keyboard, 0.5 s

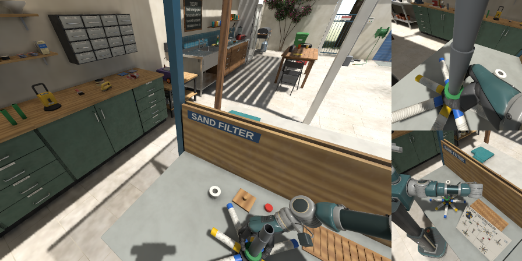R 194 646 172, -21 87 -44, -90 0 43, 47, tips 14 14 125, 24 76 126, 6 76 125, -10 41 57, -22 41 52. Base. Camera 768, 0 61 79, 100 0 0

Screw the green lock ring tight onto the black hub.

> d1 s1 e14 x15 thumb 1 0 -1 ring 0 2 -1
